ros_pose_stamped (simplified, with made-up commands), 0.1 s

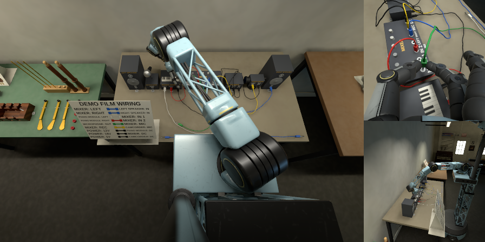R 727 177 132, -26 -71 -65, -94 34 0, 7, tips 0 -18 175, 30 94 176, 0 13 176, -30 94 176. Base. Head 0 69. Camera -4 204 1104, 36 0 -93, 0 -100 0
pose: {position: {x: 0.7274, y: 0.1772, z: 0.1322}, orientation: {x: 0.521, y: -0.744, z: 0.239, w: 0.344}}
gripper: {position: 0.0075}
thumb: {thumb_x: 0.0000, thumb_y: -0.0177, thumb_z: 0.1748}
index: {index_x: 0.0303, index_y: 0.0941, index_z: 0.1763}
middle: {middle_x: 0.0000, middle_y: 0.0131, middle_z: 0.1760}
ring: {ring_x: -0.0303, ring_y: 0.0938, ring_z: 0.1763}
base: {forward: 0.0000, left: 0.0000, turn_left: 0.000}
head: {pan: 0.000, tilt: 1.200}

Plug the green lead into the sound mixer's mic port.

pose: {position: {x: 0.7275, y: 0.1764, z: 0.1205}, orientation: {x: 0.522, y: -0.742, z: 0.237, w: 0.347}}
gripper: {position: 0.0000}
thumb: {thumb_x: 0.0000, thumb_y: -0.0058, thumb_z: 0.1702}
index: {index_x: 0.0303, index_y: 0.0944, index_z: 0.1761}
middle: {middle_x: 0.0000, middle_y: -0.0031, middle_z: 0.1688}
ring: {ring_x: -0.0303, ring_y: 0.0941, ring_z: 0.1762}
head: {pan: 0.000, tilt: 1.198}
